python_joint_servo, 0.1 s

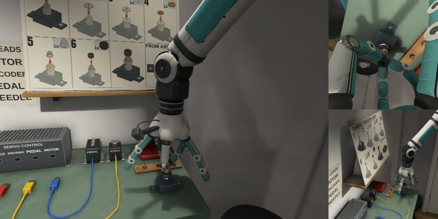R joints -60 40 99 0 41 61, 333 479 74, 0 0 -100, 100 -2 0, 16, tips 0 -16 132, 99 -32 141, 9 13 132, -10 13 132, -98 -32 140. Torso joints 743. Camera -93 435 368, 94 13 -31, 16 -99 5
arm.servo_j([-1.051, 0.691, 1.736, 0.004, 0.715, 1.069])
arm.gripper.move(0.016)
arm.move_thumb(0.000, -0.016, 0.132)
arm.move_index(0.099, -0.032, 0.141)
arm.move_middle(0.009, 0.013, 0.132)
arm.move_ring(-0.010, 0.013, 0.132)
arm.move_little(-0.098, -0.032, 0.140)
torso.move(0.743)

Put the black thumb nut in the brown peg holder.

arm.servo_j([-1.052, 0.689, 1.735, 0.001, 0.720, 0.601])
arm.gripper.move(0.001)
arm.move_thumb(0.000, -0.009, 0.126)
arm.move_index(0.095, -0.031, 0.143)
arm.move_middle(0.005, 0.007, 0.128)
arm.move_ring(-0.005, 0.007, 0.128)
arm.move_little(-0.091, -0.030, 0.144)
